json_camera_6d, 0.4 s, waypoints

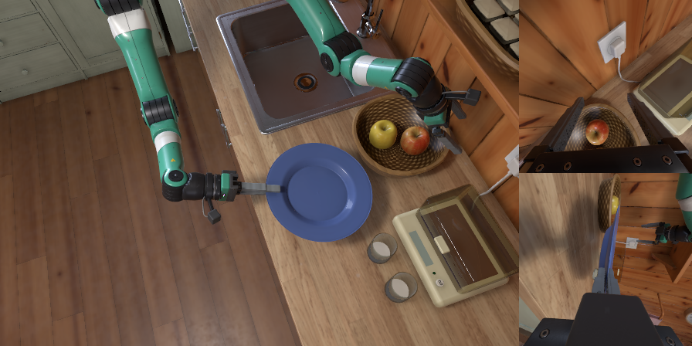R 38 42 1001, 98 5 19, 20 -45 -87, 3. L 466 -95 937, 68 38 63, -25 93 -28, 80. Base. Camera 1940, -6 -45 -89
{"right": {"position": [0.038, 0.042, 1.001], "rotation": [-0.040, -0.893, 0.448, 0.196, -0.447, -0.873], "gripper": 0.003}, "left": {"position": [0.466, -0.095, 0.937], "rotation": [0.686, -0.031, -0.727, -0.253, 0.926, -0.278], "gripper": 0.080}, "base": [0.000, 0.000, 0.000]}

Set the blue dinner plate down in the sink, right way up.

{"right": {"position": [0.073, -0.099, 1.047], "rotation": [-0.350, -0.825, 0.443, 0.172, -0.522, -0.836], "gripper": 0.000}, "left": {"position": [0.466, -0.095, 0.937], "rotation": [0.686, -0.031, -0.727, -0.253, 0.926, -0.279], "gripper": 0.080}, "base": [0.000, 0.000, 0.000]}
